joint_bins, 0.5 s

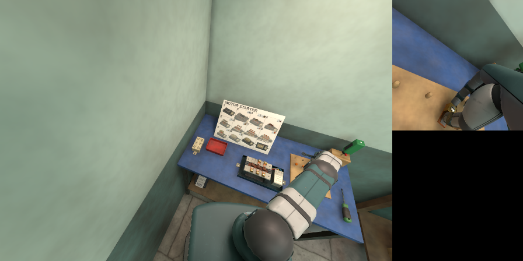R joints 50 94 35 14 -9, 546 -566 29, -7 -7 -100, 74 -68 -1, 6, tips 15 31 124, 15 61 126, 7 44 74. Torso joints 811. Base. Camera 15 180 956, 62 6 -78, 9 -100 0

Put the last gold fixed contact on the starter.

128 128 128 128 128 0 129 132 127 129 122 126 128 128 127 128 128 128 128
